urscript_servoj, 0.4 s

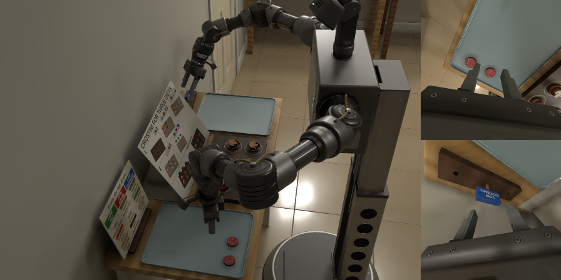R joints 84 53 -103 72 -44 12 73, 657 -423 103, 39 32 -86, -64 77 0, 57. L joints 106 56 -121 114 -70 1 -19, 452 395 136, 0 0 -100, 25 -97 0, 42. Torso joints 865. Base. Camera 274 1379 1346, 12 -75 -65, -99 -12 -5
servoj([1.4739, 0.9223, -1.7927, 1.2538, -0.7657, 0.2063, 1.2805]) # right
rq_move(123) # right
servoj([1.8492, 0.9712, -2.1125, 1.9929, -1.2246, 0.0131, -0.3358]) # left
rq_move(157) # left
set_torso([0.865])
set_base([0.000, 0.000, 0.0000])

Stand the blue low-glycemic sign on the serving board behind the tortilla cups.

servoj([1.4666, 0.9169, -1.7928, 1.2489, -0.7588, 0.2014, 1.2801]) # right
servoj([1.8489, 0.9707, -2.1125, 1.9918, -1.2245, 0.0137, -0.3363]) # left
set_base([0.000, 0.000, 0.0005])
